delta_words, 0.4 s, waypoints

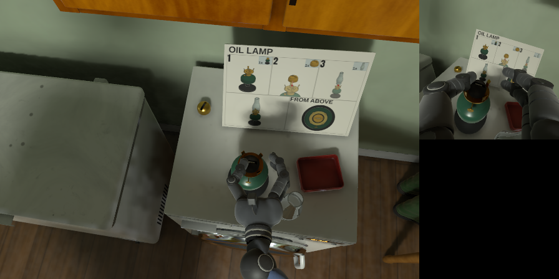R 72 870 249, 7 31 95, 98 -19 -1, 53, tips 0 -38 177, 15 37 178, -15 37 178. Camera 1113, -6 94 34, 100 6 0

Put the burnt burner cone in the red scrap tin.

R left 21 down 15 away 16 tipnear 2 cw 10 tipright 2t500500500m500500500
